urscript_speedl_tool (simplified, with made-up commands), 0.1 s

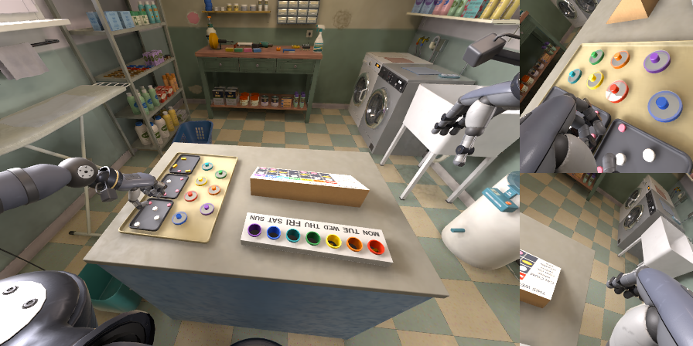R 385 214 328, 0 100 0, 34 0 94, 96, tips 15 -12 123, 21 106 124, 4 106 125, -13 107 122, -28 104 102. L -357 501 409, 0 100 0, -64 0 -77, 14, tips 18 -27 106, 18 -67 107, 6 -44 74, -10 -40 66, -21 -39 60. Base. Head 20 42. Camera 553, 0 67 74, 100 0 0

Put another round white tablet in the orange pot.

right: speedl(in_tool([0.000, 0.000, 0.000, 0.00, 0.00, 0.00]), a=5)
right: rq_move(0)
right: set_thumb([0.000, 0.000, 0.000])
right: set_index([0.000, 0.000, 0.000])
right: set_middle([0.000, 0.000, 0.000])
right: set_ring([0.000, 0.000, 0.000])
right: set_little([0.000, 0.000, 0.000])
left: speedl(in_tool([-0.008, 0.003, 0.095, 0.00, 0.00, 0.00]), a=5)
left: rq_move(219)
left: set_thumb([0.000, 0.000, 0.000])
left: set_index([0.000, 0.000, 0.000])
left: set_middle([0.000, 0.000, 0.000])
left: set_ring([0.000, 0.000, 0.000])
left: set_little([0.000, 0.000, 0.000])
set_base([0.000, 0.000, 0.00])
set_head([0.00, 0.00])
